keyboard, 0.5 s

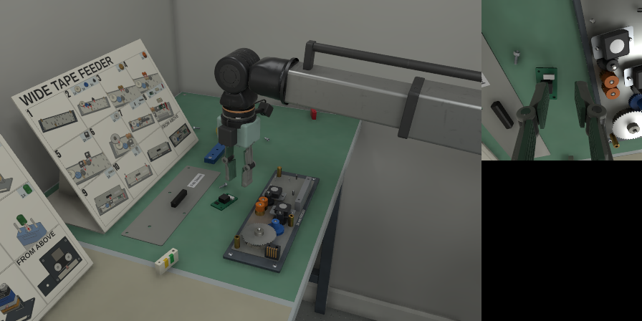R -4 494 795, 0 100 0, 81 0 -58, 29. Base. Camera 561, 0 50 87, 100 0 0

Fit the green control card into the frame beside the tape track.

> a14 f6 s2 e1 z3
